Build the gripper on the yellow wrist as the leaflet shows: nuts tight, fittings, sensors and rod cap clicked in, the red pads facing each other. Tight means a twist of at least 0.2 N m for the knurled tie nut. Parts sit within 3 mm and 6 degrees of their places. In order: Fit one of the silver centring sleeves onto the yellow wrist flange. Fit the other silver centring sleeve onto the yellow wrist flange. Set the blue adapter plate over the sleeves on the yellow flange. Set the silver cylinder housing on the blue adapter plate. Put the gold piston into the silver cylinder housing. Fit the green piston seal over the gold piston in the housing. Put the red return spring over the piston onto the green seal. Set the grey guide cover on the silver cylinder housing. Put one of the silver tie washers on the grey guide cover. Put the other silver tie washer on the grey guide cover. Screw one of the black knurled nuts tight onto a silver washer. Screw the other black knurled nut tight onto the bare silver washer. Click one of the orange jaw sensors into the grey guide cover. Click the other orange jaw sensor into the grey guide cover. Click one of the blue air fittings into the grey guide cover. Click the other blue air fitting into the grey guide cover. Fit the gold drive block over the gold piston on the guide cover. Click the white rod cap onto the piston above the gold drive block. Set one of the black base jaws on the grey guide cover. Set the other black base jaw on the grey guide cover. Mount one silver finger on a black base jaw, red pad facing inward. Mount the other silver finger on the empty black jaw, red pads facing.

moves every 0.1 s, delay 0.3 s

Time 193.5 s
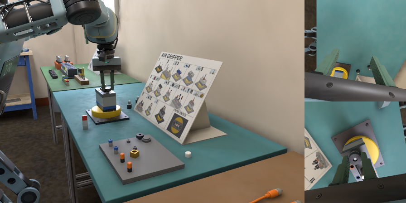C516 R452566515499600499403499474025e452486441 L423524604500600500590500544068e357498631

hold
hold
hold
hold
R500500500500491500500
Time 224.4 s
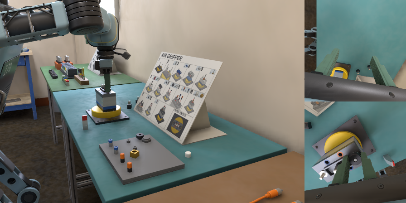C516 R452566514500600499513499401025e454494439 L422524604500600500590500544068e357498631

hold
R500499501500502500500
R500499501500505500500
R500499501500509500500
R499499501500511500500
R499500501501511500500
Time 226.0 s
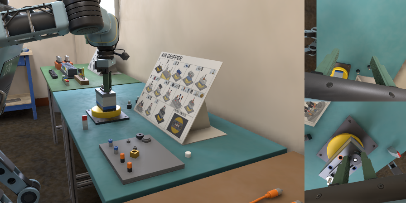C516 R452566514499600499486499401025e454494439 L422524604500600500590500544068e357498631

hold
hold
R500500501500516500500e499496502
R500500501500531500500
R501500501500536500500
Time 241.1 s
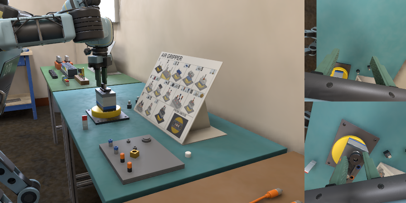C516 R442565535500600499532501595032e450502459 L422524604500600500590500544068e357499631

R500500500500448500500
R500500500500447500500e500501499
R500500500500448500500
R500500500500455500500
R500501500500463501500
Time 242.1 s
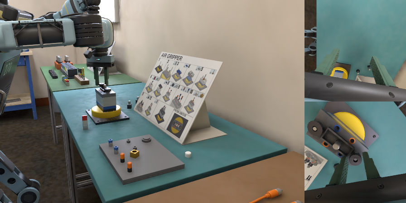C516 R442565535500600499401500514032e450505458 L422524604500600500590500544068e357498631

hold
R500500500500500500468
hold
hold
hold
R500500500500509500500e500496499
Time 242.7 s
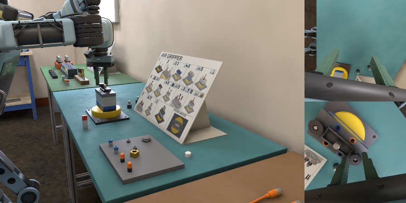C516 R442565535500600499401500514025e450505458 L422524604500600500590500544068e357498631

R500500500500523500500
R500500500500537500500
R500500500500547500500e500497499
R501500500500551500500
R501500500500553500500
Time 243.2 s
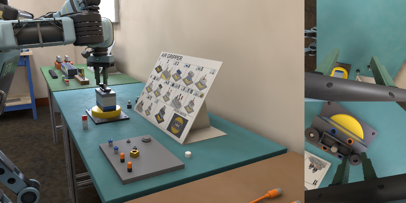C516 R442565535500600499407500537025e450504459 L422524604500600500590500544068e357498631

R501500499500552499500e500496499
R501500499500553499500
R501500499500553500500e499493501
R501500499500553500500
R501500499499554500500
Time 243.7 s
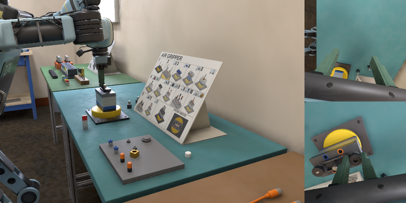C516 R442565535500600500478500598025e450503458 L422524604500600500590500544068e357499631

R501500499499554500500e499496502
R501500499500553500500
R501500498500553500500
R501500498499553500500e499494501
R500500498499553500500
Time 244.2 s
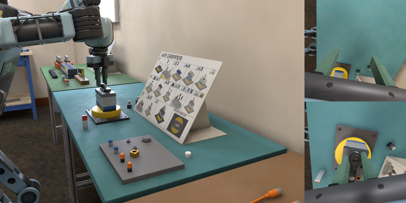C516 R442565535500600500571501570025e450501459 L422524604500600500590500544068e357498631

R500500498499553500500
R500500498499553500500e499494500
R500500498499553500500
R500500498499553500500e498492501
R499500498500553500500
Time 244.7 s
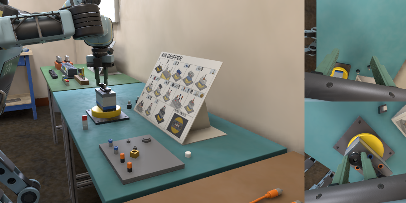C516 R442565535500600500597500477025e450499459 L422524604500600500590500544068e357498631

R499499499500553500500e498492502
R499499499500553501500
R499499499500553501500e498492501
R499499499500553500500
R499499499500553500500
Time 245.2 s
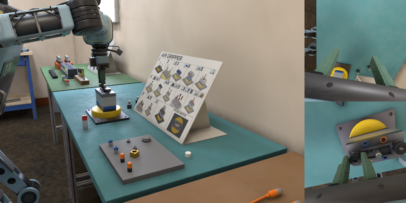C516 R442566535500600499533499406025e449495460 L423524604500600500590500544068e357498631

R499499500500554501500e497490501
R499499500500553500500
R499499500500549500500
R499499500500543500500e497492502
R499499500500530500500
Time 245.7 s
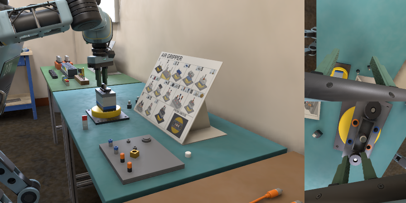C516 R442566535500600499437499422025e448491460 L423524604500600500590500544068e357499631

R499499501500514500500
hold
hold
R500499501500499500514
R500499501500499500507
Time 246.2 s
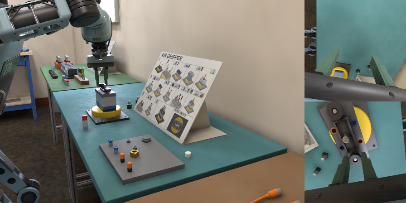C516 R442566535500600499406500467025e446488461 L423524604500600500590500544068e357498631

hold
R500500499
hold
hold
R500500500500498500500
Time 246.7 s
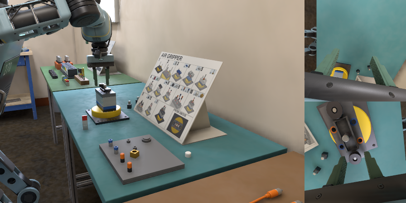C516 R442565535500600499406500467039e446488461 L422524604500600500590500544068e357498631

R500500500500485500500
R500500500500469500500
R500500500500457500500e502505499
R500500500500451500500
R500500500500448500500
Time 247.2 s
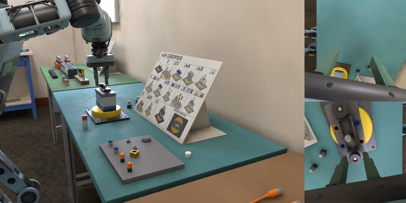C516 R442565535500600499412500452032e447488461 L422524604500600500590500544068e357498631

R500500500500448500500e503509498
R500501499500448500500
R500500500500447500500e502507499
R500501500499448500500
R500500500500447500500e501505500
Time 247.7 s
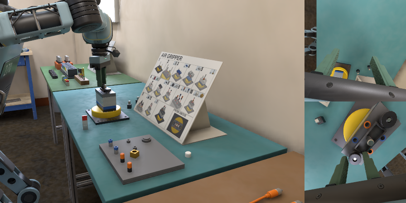C516 R442565535500600500498500400032e449494459 L422524604500600500590500544068e357499631

R500500500500448500500
R500500500500447500500
R500501500500447500500e501505500
R500500500500448500500
R500500500500448500500
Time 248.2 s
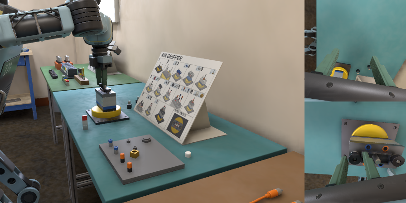C516 R442565535500600499577500436032e449496459 L422524604500600500590500544068e357498631

R500500500500447500500e501505500
R500500500500448500500
R500500500500448500500
R500500500500448500500e500502500
R500500500500447500500
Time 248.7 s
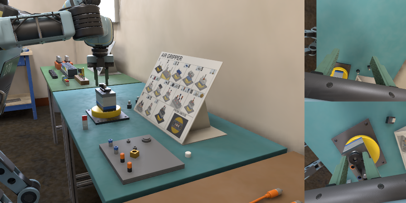C516 R442566535499600499592501540032e450500459 L422524604500600500590500544068e357499631

R500500500500447500500
R500501500500448500500e501504498
R501500500500448500500
R500500500500448500500e500502499
R500500500501447500500
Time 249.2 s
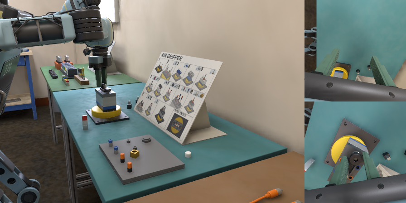C516 R442566535499600499526501597032e450502459 L422524604500600500590500544068e357498631

R500500500500447500500
R500501499500448500500e500501501
R500500500500449500500
R500500500500454500500
R500500500500463500500
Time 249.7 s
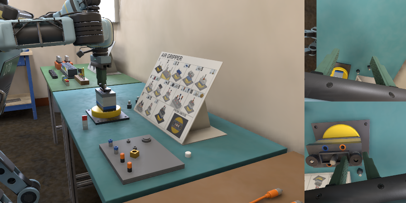C516 R442566535500600499433501574032e450504458 L422524604500600500590500544068e357498631

R500500500500478500500
R500500500
hold
hold
R500500500500500500468
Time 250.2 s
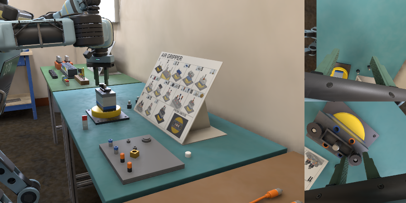C516 R442566535500600499402500518032e450505458 L422524604500600500590500544068e357498631

hold
hold
hold
R500500500500508500500
R500500500500523500500e500496499
R500500500500537500500
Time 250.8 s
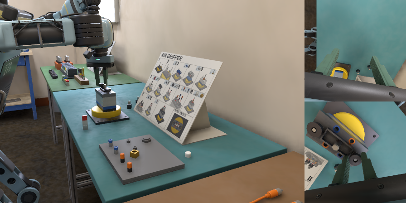C516 R442566535500600499402500518025e450505458 L422524604500600500590500544068e357498631

R501500500500547500500
R501500500500551500500e500496500
R501500500500552499500
R501500500500553499500
R501500499500553500500e500496500
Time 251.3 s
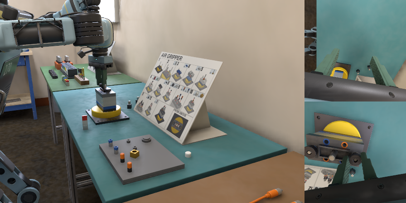C516 R442566535499600499437500578025e450504459 L422524604500600500590500544068e357498631

R501500499500553500500
R501500499500552500500
R501500499500552500500e499494501
R501500499499553500500
R501500498499552500500
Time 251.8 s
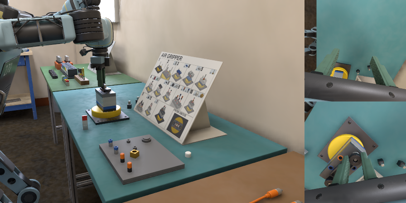C516 R442566535499600500522501598025e450502459 L422524604500600500590500544068e357499631

R501500498499552500500e499494501
R501500498499553500500
R501500498499553500500
R500500498499553500500e499495501
R500500498499553500500
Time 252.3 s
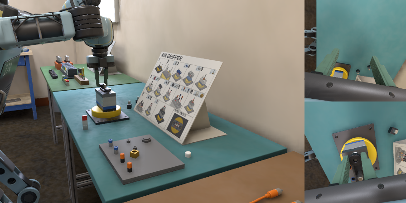C516 R442566535499600500594501535025e450500459 L422524604500600500590500544068e357498631

R500500498499552500500e499494500
R500500498499552500500
R499500498499552500500e498492501
R499499498500553500500
R499499499500553501500
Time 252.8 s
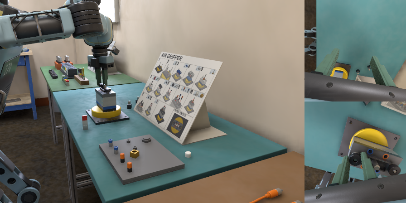C516 R442566535500600500573500432025e449497459 L422524604500600500590500544068e357499631

R499499499500552501500e498492502
R499499499500552500500
R499499499500553500500
R499499500500553500500e497491502
R499499500500552500500
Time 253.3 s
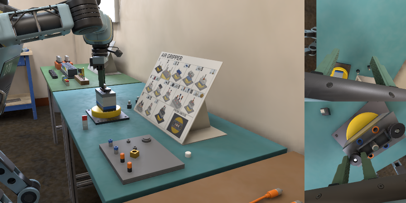C516 R442566535500600499483499401025e448493460 L423524604500600500590500544068e357499631

R499499500500549500500
R499499501500543500500e497492502
R499499501500530500500
R499499501500514500500
hold
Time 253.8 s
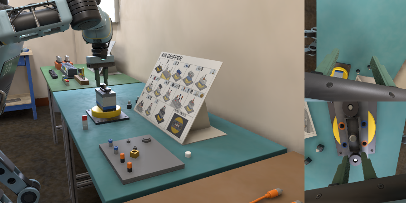C516 R442566535500600499414500449025e447490461 L423524604500600500590500544068e357498631

hold
R499499501501499500514
R499499501501499500507
hold
hold
